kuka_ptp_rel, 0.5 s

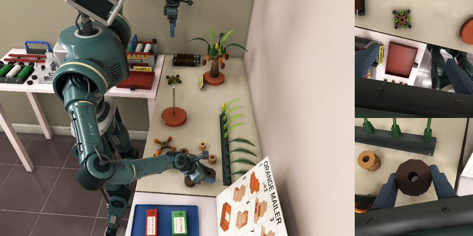R joints 54 66 -87 104 -146 26 43, 511 -275 904, 64 28 -71, 41 -91 1, 52. L joints 15 115 -1 118 118 -92 25, 315 400 1211, 0 0 -100, 0 -100 0, 110. Torso joints 496. Base. Camera 429 -978 1823, -5 75 -66, 100 7 0

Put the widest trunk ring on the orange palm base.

R: PTP_REL {A1 10.99, A2 1.59, A3 -2.48, A4 13.97, A5 11.93, A6 8.08, A7 -9.84}
R: GRIP(46.9)
L: PTP_REL {A1 -0.08, A2 0.05, A3 0.12, A4 -0.08, A5 0.08, A6 -0.05, A7 -0.04}
